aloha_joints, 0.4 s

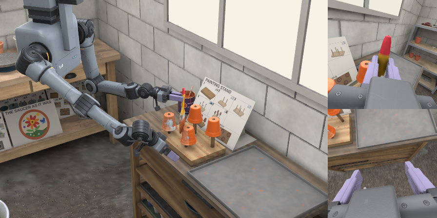R joints 57 1 48 46 -43 -88 -43, 735 -297 1177, 39 52 -76, 80 -59 0, 94. L joints 1 4 -15 103 15 -15 1, 634 183 1193, 100 -1 -2, -1 -100 1, 20. Torso joints 724. Base. Camera 1303 -1848 2300, -31 82 -48, 94 35 -1
[0.021, 0.070, -0.263, 1.790, 0.256, -0.258, 0.021, 0.21, 0.996, 0.009, 0.846, 0.796, -0.750, -1.534, -0.759, 1.00, 0.724, 0.000, 0.000, 0.000]

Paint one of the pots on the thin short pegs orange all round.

[-0.043, 0.002, -0.340, 1.706, 0.329, -0.100, -0.035, 0.00, 0.997, 0.010, 0.845, 0.794, -0.749, -1.533, -0.759, 1.00, 0.724, 0.000, 0.000, 0.000]
